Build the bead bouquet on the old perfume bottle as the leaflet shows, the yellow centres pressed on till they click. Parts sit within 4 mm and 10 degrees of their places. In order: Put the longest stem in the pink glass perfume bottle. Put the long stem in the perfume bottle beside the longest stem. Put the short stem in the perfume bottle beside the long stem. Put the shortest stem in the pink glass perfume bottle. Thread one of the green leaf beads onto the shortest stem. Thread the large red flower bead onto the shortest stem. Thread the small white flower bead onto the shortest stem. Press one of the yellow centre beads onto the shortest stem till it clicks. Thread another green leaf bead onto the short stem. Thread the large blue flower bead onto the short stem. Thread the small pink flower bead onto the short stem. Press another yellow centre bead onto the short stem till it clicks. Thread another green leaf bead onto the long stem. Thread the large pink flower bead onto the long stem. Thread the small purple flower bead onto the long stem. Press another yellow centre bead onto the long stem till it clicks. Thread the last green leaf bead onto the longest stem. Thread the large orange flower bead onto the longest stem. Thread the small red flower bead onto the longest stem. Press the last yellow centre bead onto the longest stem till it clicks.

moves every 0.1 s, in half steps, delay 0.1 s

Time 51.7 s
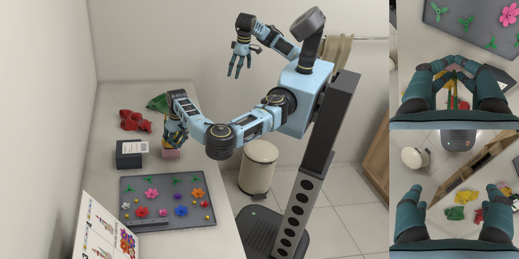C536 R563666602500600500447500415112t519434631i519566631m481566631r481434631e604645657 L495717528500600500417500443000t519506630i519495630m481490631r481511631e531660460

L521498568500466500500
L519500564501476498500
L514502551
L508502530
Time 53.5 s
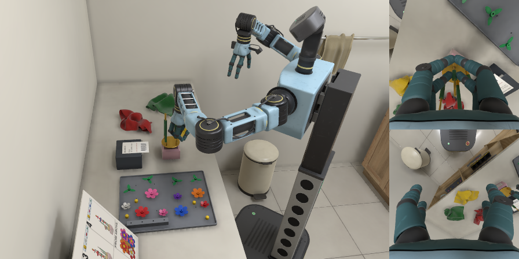C536 R563666602500600500447500415112t519434631i519566631m481566631r481434631e604645657 L499721541498600497428497431000t519506630i519495630m481490631r481511631e524663470

L503512499
L503512499
L503512499
L503512499
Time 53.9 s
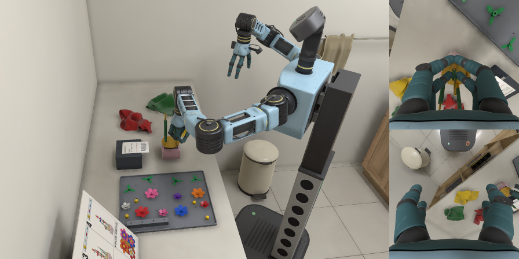C536 R563666602500600500447500415112t519434631i519566631m481566631r481434631e604645657 L499723541498600497428497431000t519506630i519495630m481490631r481511631e524664470

L504508501
L504504501
hold
L503500499
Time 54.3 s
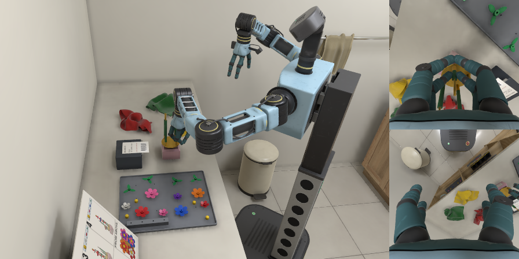C536 R563666602500600500447500415112t519434631i519566631m481566631r481434631e604645657 L499725541498600498428497431000t519506630i519495630m481490631r481511631e524664470

hold
hold
L503498499504500498500
L503496499505500496500t500496498i500507496m500511495r500489495
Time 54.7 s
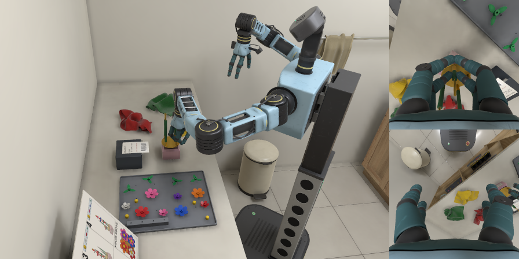C536 R563666602500600500447500415112t519434631i519566631m481566631r481434631e604645657 L499725541498600498428497431000t519506630i519495630m481490631r481511631e525664470

L503484499t500504500i500497499m500501498r500498498
L504472501t500512501i500488501m500492500r500506500
L507462497t500513501i500487501m500490500r500508500
L508462491i500489502m500490501r500509501
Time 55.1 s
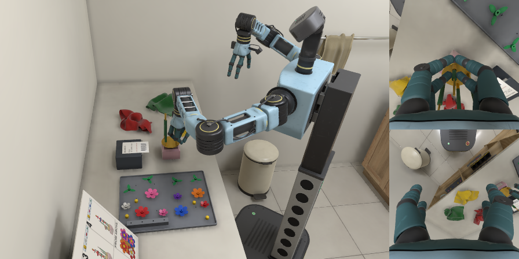C536 R563666602500600500447500415112t519434631i519566631m481566631r481434631e604645657 L499722541500600500428500431009t519513630i519488630m481486631r481514630e525663469

L512478469500498500500m500495500r500505500
L510500444m500499500r500502500
L492518424500494500500
L466526416500490500500
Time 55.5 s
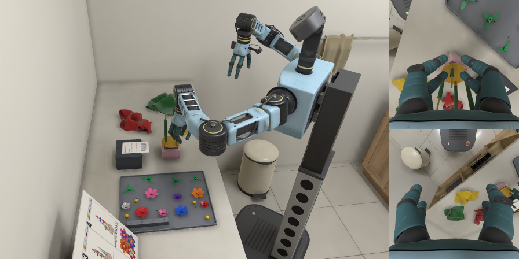C536 R563666602500600500447500415112t519434631i519566631m481566631r481434631e604645657 L500719535500600500429500430023t519520631i519481631m481480631r481520631e530662462

L438532414500486500500
L421534414500484500500
L414536414500484500500
L411536414499482502500
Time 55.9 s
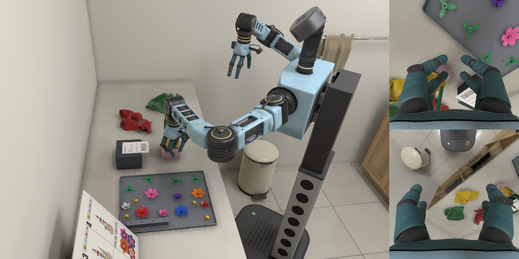C536 R563666602500600500447500415112t519434631i519566631m481566631r481434631e604645657 L489725519500600501435501424023t519520631i519481631m481480631r481520631e534662457

L410538416499482502500
L409538418499482502500
L409540418499484502500
L409538420498484503500e471514536
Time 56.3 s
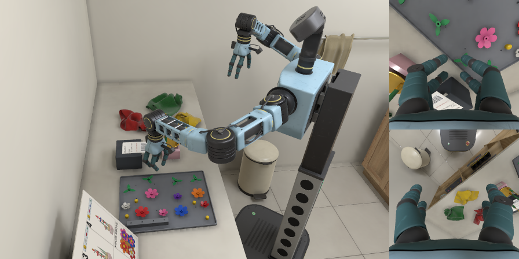C536 R563666602500600500447500415112t519434631i519566631m481566631r481434631e604645657 L472732504501600501444502417023t519520631i519480631m481480631r481520631e532664459

L418536429498486503500e470512540
L430530440498490503500
L449522455
L467514470
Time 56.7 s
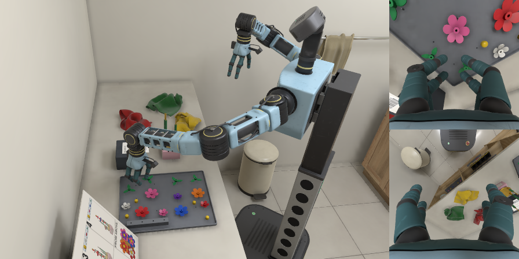C536 R563666602500600500447500415112t519434631i519566631m481566631r481434631e604645657 L457739491501600501450501413023t519520631i519480631m481480631r481520631e527666466

L486506485
L495502497
hold
L502498501
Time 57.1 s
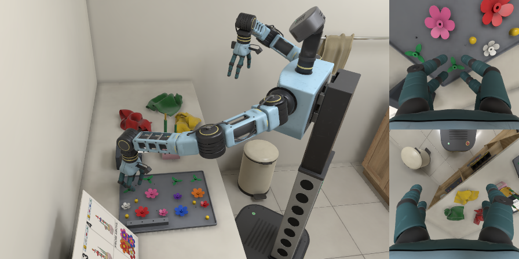C536 R563666602500600500447500415112t519434631i519566631m481566631r481434631e604645657 L454741488500600500450500413023t519520631i519480631m481480631r481520631e526667468

hold
hold
Lt500507502i500493502m500493502r500506502
Lt500521504i500478504m500478504r500521504
Lt500533502i500466502m500467502r500533502
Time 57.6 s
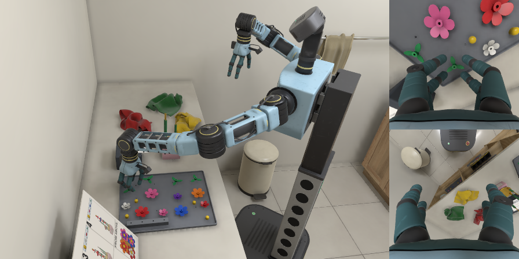C536 R563666602500600500447500415112t519434631i519566631m481566631r481434631e604645657 L454741488500600500450500413038t519528633i519473633m481473633r481526633e526667468

Lt500537498i500462498m500461498r500539498
Li500472496r500529496
Lt500514497m500483497r500517497
Li500493498
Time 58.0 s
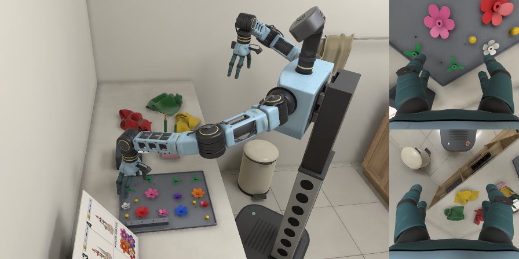C536 R563666602500600500447500415112t519434631i519566631m481566631r481434631e604645657 L454741488500600500450500413111t519564632i519437632m481437632r481563632e526667468

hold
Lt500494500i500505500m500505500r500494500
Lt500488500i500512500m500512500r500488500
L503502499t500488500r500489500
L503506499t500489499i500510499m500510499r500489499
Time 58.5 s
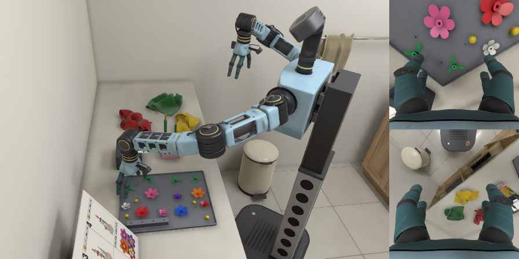C536 R563666602500600500447500415112t519434631i519566631m481566631r481434631e604645657 L454741488500600500450500413098t519557631i519443632m481442632r481558632e526667468

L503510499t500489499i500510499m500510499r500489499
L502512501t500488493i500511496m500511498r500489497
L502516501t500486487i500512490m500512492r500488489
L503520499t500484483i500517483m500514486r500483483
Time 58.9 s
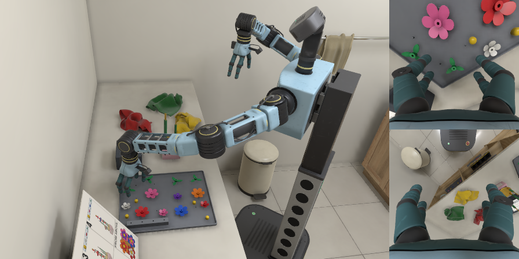C536 R563666602500600500447500415112t519434631i519566631m481566631r481434631e604645657 L454743488500600500450500413070t519542627i519455629m481454630r481545630e525668469

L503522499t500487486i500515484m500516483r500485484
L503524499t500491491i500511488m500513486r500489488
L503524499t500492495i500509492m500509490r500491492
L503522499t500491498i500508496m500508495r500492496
